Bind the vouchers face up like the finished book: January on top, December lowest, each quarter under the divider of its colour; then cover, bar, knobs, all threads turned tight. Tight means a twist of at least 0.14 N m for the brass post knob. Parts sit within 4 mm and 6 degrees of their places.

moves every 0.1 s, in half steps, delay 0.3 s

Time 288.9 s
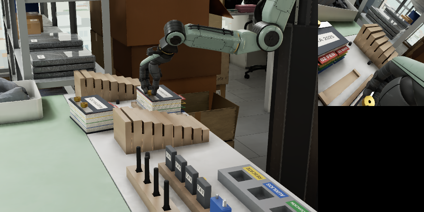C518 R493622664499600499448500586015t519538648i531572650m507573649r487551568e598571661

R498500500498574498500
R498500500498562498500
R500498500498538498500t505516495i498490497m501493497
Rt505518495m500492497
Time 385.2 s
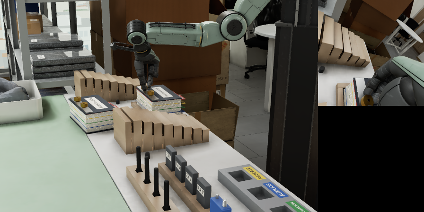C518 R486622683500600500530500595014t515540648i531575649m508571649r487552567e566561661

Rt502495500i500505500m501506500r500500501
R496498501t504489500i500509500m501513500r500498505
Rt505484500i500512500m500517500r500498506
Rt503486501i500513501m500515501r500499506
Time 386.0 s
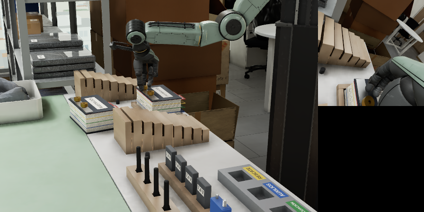C518 R485622683500600500531500595047t519523648i531589650m508590649r487550573e566561661

hold
hold
R500490500
R500476500
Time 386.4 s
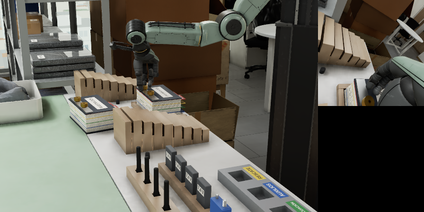C518 R485622683500600500530500595054t519520649i531593650m508593650r487548579e566561661

R502458500500498500500
R506438501500492500500
R513430504500484500500
R523436508500474500500
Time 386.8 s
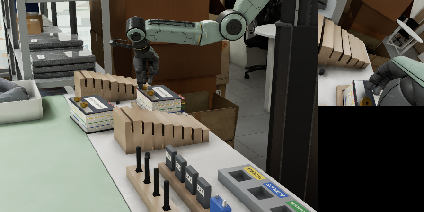C518 R485618683500600500530500595054t519520649i531593650m508593650r487548580e566561661

R531450511500466500500
R531462511500464500500
R529472511500466498500
R529476511500466498500
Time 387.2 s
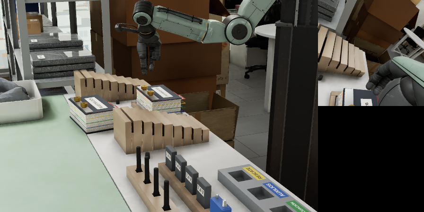C518 R489604684499600500515500599054t519520649i531593650m508593650r487548580e571565662

R531480509500464500500
R531480509502464500500
R531480511502466500500
R529480511500466500500
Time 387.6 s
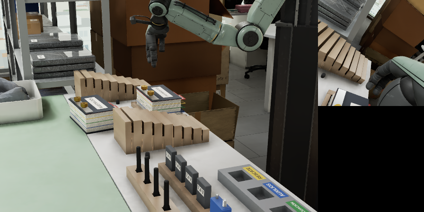C518 R496597687500600499488500599054t519520649i531593650m508593650r487548580e582571663

R529482511500466500500
R529482511500466500500
R529482509500464500500
R529482509500464500500
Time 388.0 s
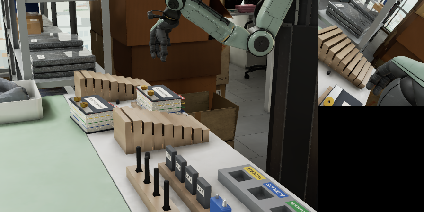C518 R502593689499600500461500592054t519520649i531593650m508593650r487548580e592576666

R529482511500466500500
R527482511500468500500
R519486507500478500500
R510494504500490498500
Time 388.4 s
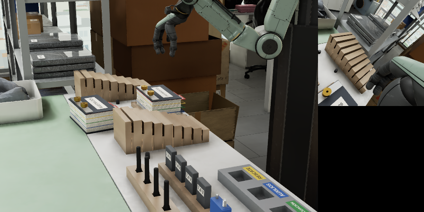C518 R509589692499600500438499578054t519520649i531593650m508593650r487548580e602579668

hold
hold
hold
hold
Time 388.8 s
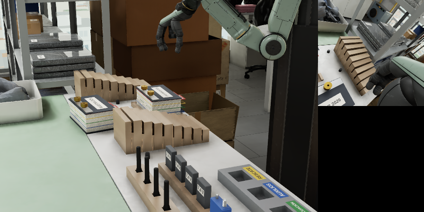C518 R512586693500600500427500569054t519520649i531593650m508593650r487548580e606581670

hold
hold
hold
hold
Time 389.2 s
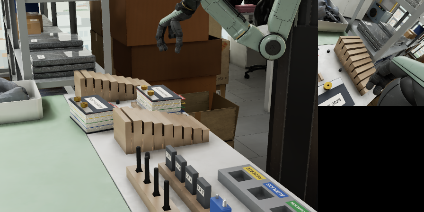C518 R512586693500600500427500569054t519520649i531593650m508593650r487548580e606581670

hold
hold
hold
hold
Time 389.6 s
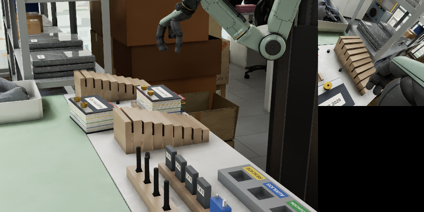C518 R512587693500600500428500569054t519520649i531593650m508593650r487548580e606581670

hold
hold
hold
hold
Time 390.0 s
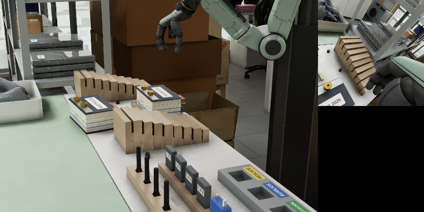C518 R512587693500600500428500569054t519520649i531593650m508593650r487548580e606581670

done
